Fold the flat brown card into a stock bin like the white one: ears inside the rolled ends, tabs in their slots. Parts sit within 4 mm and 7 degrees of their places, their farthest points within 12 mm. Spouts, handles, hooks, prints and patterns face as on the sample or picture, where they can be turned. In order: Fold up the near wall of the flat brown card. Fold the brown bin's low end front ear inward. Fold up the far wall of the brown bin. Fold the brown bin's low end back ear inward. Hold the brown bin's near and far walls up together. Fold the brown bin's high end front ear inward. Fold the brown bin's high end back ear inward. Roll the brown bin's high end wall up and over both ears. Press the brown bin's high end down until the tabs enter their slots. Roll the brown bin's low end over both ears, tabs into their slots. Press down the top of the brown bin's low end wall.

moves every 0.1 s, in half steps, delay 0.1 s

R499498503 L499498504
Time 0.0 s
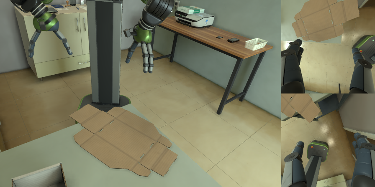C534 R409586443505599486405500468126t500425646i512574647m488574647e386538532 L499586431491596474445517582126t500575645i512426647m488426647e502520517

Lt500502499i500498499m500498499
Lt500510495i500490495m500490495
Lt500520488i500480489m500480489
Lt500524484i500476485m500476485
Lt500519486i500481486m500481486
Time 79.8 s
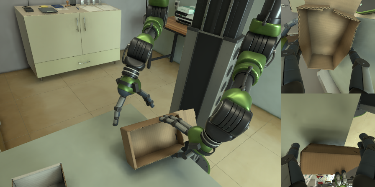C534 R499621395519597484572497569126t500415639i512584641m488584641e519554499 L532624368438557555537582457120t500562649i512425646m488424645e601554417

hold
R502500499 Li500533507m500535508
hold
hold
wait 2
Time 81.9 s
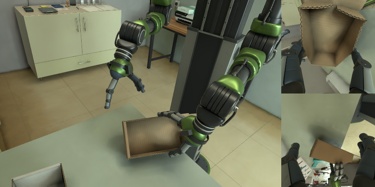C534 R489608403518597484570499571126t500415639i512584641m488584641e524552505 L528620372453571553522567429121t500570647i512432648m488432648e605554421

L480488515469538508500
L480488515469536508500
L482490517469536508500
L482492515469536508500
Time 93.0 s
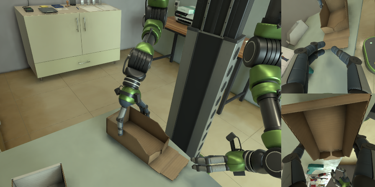C534 R499629391518597484568499574119t500432646i512569647m488569647e518554495 L552631352413544522546555570015t500517646i512484646m488484646e599553402

R501498502
R501494502 L498502501
R499488504497500497500 L494508502504496501500
R494482508493500492500 L491514503507494502500
R487482513487500486500 L489516506510492503500
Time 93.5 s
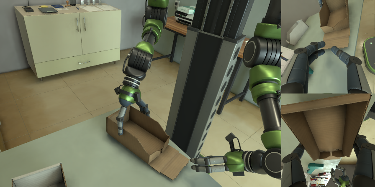C534 R499627391520596483568499574119t500432646i512569647m488569647e518554496 L551632352412543522544554572015t500517646i512484646m488484646e599553400

R482482517483500480500 L489518506510494503500
R481482519480500479500 L489518506509494501500
R481482519480500477500 L487516504507494502500
R480480517480500477500 L485516507507492502500
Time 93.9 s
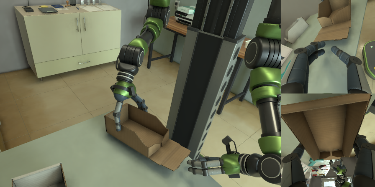C534 R496624394531591473567499574119t500432646i512569647m488569647e521553500 L549635352411541521541551576015t500517646i512484646m488484646e599553397

R484484516483500480500 L478514516508492504500
R491490510488500489500 L467508528510492503500
L460504537507494502500
L460500539507496502500
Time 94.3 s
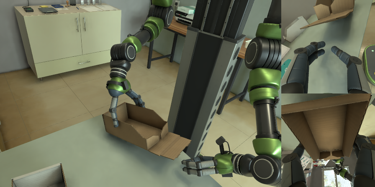C534 R494622395539586466567499574119t500432646i512569647m488569647e524553501 L544637356409538519536548580015t500517646i512484646m488484646e598553397

L472500529
L484498516503498501500
R501498502
hold
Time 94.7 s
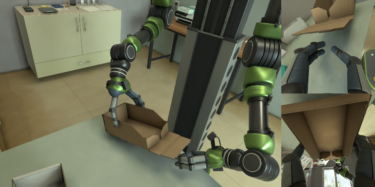C534 R494622395539586466567499574119t500432646i512569647m488569647e524553501 L540637359409537518535546581015t500517646i512484646m488484646e598553400

hold
hold
R506506498506500504500 L491508510499500498500
R511512494510500511500 L482516515
R515518489514500516500 L474520517499500496500
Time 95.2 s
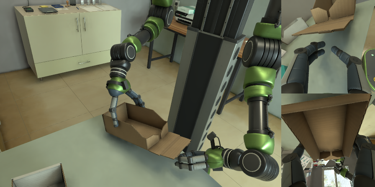C534 R494623395538587468567498574119t500432646i512569647m488569647e523553501 L539638360409538518535546581015t500517646i512484646m488484646e597553400

R516518486515500520500 L474520515
R516518486517500520500 L477516514496502495500
R517518488517500520500 L483510512494504494500
R517520488517500520500 L489506510490506491500
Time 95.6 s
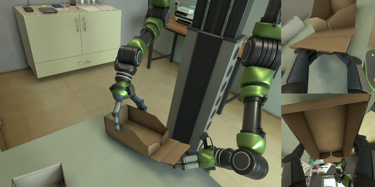C534 R497626393528593476567499574119t500432646i512568647m488569647e520554498 L535641362410540518537546581015t500517646i512484646m488484646e596553400

R517520488515500518500 L491500510489508491500
R514516491511500513500 L489494510483516493500
L490488508475524496500
L491482505470532498500i500499501
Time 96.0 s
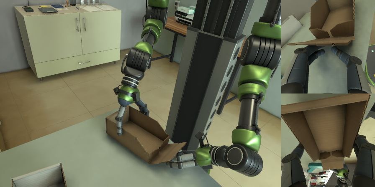C534 R499629391519597484568499574120t500432646i512568647m488569647e518554495 L533642363413545520544550575015t500517646i512485646m488484646e596554403

L491480505468534500500i500498501
R501504502498500501500 L492480507468536500500
L492480509467536503500t500504500i500494501m500496501
R501502502 L494480508468536505500t500510500i500486500m500490500
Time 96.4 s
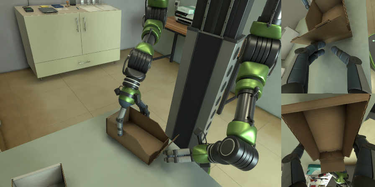C534 R499629391518597485568499574120t500432646i512568647m488569647e518554495 L532639364418550528557562554015t500517646i512485647m488484646e597554406

L493482511468536505500i500484500m500490500
L492482509468538505500i500485500
L491484510470538504500
L488484508470538504500
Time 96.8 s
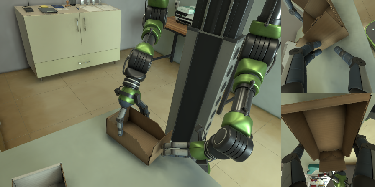C534 R499629391518597484568499574120t500432646i512568647m488569647e518554495 L531636365424555536564571528036t500526646i512471646m488475646e597554409

L487486511470538504500i500497500
L485490511470538504500i500498500
L483494512469538502500i500499501
L481496513469538502500i500500501
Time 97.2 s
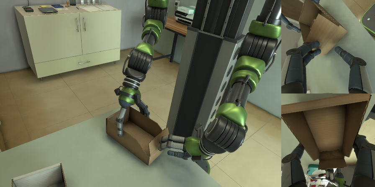C534 R499629391518597485568499574120t500432646i512568647m488569647e518554495 L529634366432560542566575500037t500527646i512470646m488474646e598554411

L479500513468538500500
L481502513468538500500i500500502
L483506512470536500500i500501502
L485508511470536498500m500499501
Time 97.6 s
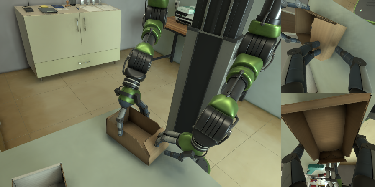C534 R499629391518597485568499574120t500432646i512568647m488569647e518554495 L526634368441568544563573472037t500527646i512471647m488475646e598554412

L485512511470532493500i500502500
L489514510471524482500i500502499m500498502
L492514507470514474500i500502499m500498502
Rt500527504i500475504m500471504 L496514506470506468500
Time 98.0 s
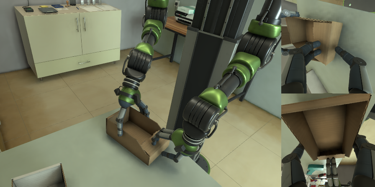C534 R499629391519597485568498574120t500432646i512568647m488569647e518554494 L524636369453578541560563450036t500527646i512473647m488474647e598554413

L497514505469500466500
L499516504469498466500
L499516504469498466500
L497516505469500466500m500499500
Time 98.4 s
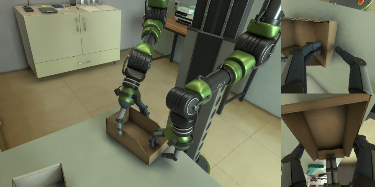C534 R499629391519597485568498574119t500431646i512568647m488568647e518554494 L524638369469591527569541440036t500527646i512474646m488474647e596554412

L496516506471500465500t500495500m500501500
L496514506473500469500t500496499i500502500m500504499
L497514505473498471500t500494498i500504499m500506498
L501512504476498474500m500505499
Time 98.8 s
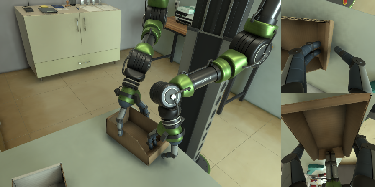C534 R499629391519597485568498574119t500431646i512568647m488568647e518554494 L523640369487598511574517435031t500523645i512475646m488475646e590554411

L501512504480498477500t500498499
L503510501486500484500t500498499i500503500m500503500
Lt500497499m500503500
hold
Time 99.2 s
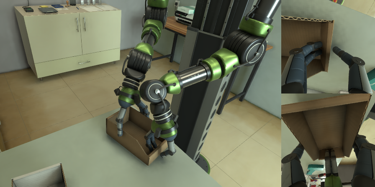C534 R499629391519597485568498574119t500431646i512568647m488568647e518554494 L523641370498600501575502434024t500520644i512478645m488479645e585553410

hold
L508508499499498498500m500502501
Lt500500501
hold
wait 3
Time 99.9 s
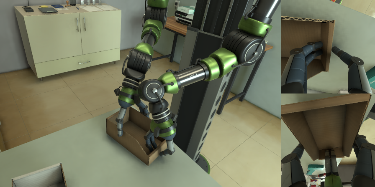C534 R499629391519597485568498574119t500431646i512568647m488568647e518554494 L523641370499600500575501434022t500518644i512479645m488480645e585553410

hold
L509508497505498503500
L509508497510498509500
L511508496513498514500
L511508496516498516500
L511506496516498516500t500499499i500503500m500503500
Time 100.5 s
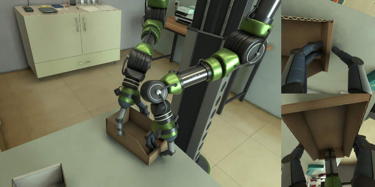C534 R499629391519597485568498574119t500431646i512568647m488568647e518554494 L523641369493600506575509434022t500518644i512478645m488479645e589554410

L509506497516498516500t500498499m500504500
L509506497515498518500t500498499i500504499m500505499
L509504497517498518500t500496499i500507499m500508499
L509504497517500518500t500495499i500508499
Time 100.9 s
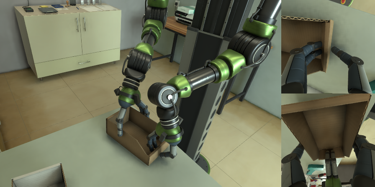C534 R499629391519597485568498574119t500431646i512568647m488568647e518554494 L523641369483597515573523436021t500516643i512478646m488478646e592554411

L509504497516500516500t500495499i500509498m500509498
L509504497514500516500t500495499i500510498m500511498
L509502497514498516500t500495498i500511497m500512497
L508502497510498511500t500494498i500512497m500512497
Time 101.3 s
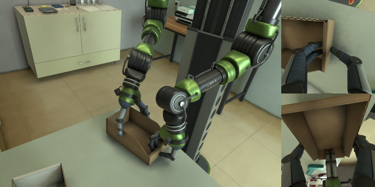C534 R499629391519597485567498574119t500432646i512568647m488568647e518554494 L524641369473593524570536438015t500512642i512480646m488480646e595554412

L508502497506498506500t500493497i500512496m500513496
Li500513496m500514496
Lt500492497i500514495m500515495
hold
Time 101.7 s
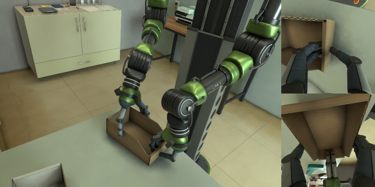C534 R499629391519597485567499574119t500432646i512568647m488568647e518554494 L524641369469591527568541439014t500511642i512480647m488480647e595554412

Lt500491496i500515494m500516494
R499504504 Lm500517494
R499508504 L506500500503498501500t500490496i500516494
R499512504 L506498498t500489496i500517494m500518494
R499516504 L506496498503498503500t500488495m500518493
R499518504 L506494498503500503500t500487494i500517493m500519493
